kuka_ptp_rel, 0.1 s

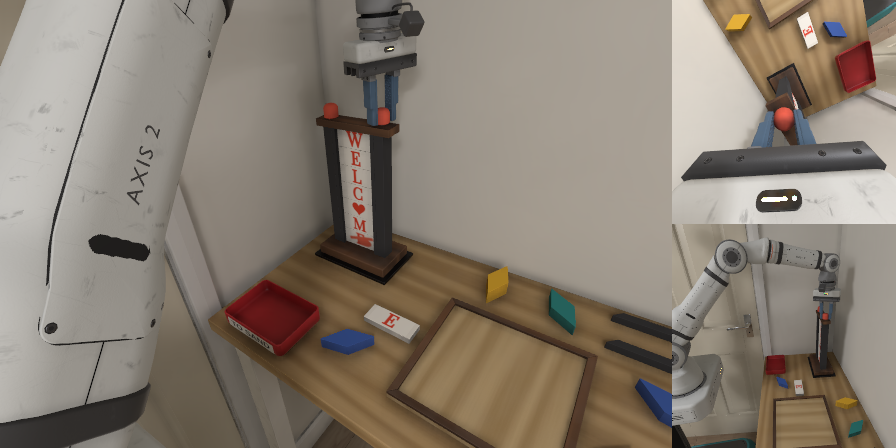R joints -10 37 66 0 77 128, 690 115 328, 0 0 -100, -88 47 0, 27. Torso joints 536. Base. Camera 113 -180 526, 68 49 -54, 54 -84 -8

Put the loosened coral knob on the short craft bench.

PTP_REL {A1 -0.01, A2 -0.02, A3 0.03, A4 -0.03, A5 -0.03, A6 -5.94}
GRIP(0.0)
